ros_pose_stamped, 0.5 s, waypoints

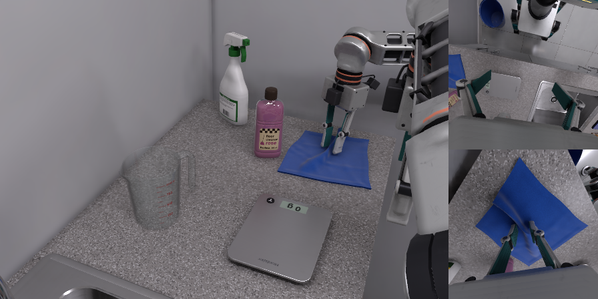R 585 -517 30, 6 9 -99, -86 51 0, 30. L 415 -56 263, 0 0 -100, 0 100 0, 144. Camera 450 510 660, 34 -77 -55, -91 -40 0
right_pose: {position: {x: 0.5850, y: -0.5166, z: 0.0304}, orientation: {x: -0.493, y: 0.868, z: 0.026, w: 0.048}}
right_gripper: {position: 0.0298}
left_pose: {position: {x: 0.4154, y: -0.0557, z: 0.2627}, orientation: {x: 0.001, y: -1.000, z: 0.001, w: 0.000}}
left_gripper: {position: 0.1440}

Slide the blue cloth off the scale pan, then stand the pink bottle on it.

right_pose: {position: {x: 0.5984, y: -0.5106, z: 0.0780}, orientation: {x: -0.376, y: 0.917, z: 0.038, w: 0.127}}
right_gripper: {position: 0.0599}
left_pose: {position: {x: 0.4150, y: -0.0556, z: 0.2630}, orientation: {x: 0.001, y: -1.000, z: 0.001, w: 0.000}}
